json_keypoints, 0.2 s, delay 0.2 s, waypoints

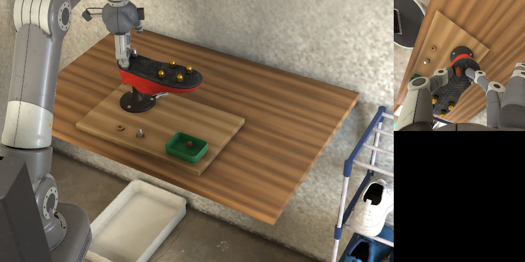R 675 -49 190, 0 0 -100, 99 17 0, 27, tips 0 -26 176, 30 123 159, 0 24 178, -30 124 157. Camera -824 -575 1211, 75 17 -64, 19 -98 -3
{"arm": {"points": [674.9, -48.8, 310.0, 651.5, -53.0, 190.1, 698.2, -45.1, 190.0], "thumb": [0.0, -26.2, 175.8], "index": [30.3, 122.8, 158.8], "middle": [0.0, 24.5, 177.9], "ring": [-30.3, 124.4, 157.1]}}

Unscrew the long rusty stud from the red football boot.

{"arm": {"points": [675.1, -48.2, 309.6, 658.9, -51.3, 189.5, 691.9, -45.7, 189.6], "thumb": [0.0, -18.7, 175.8], "index": [30.3, 124.7, 157.4], "middle": [0.0, 16.7, 177.9]}}
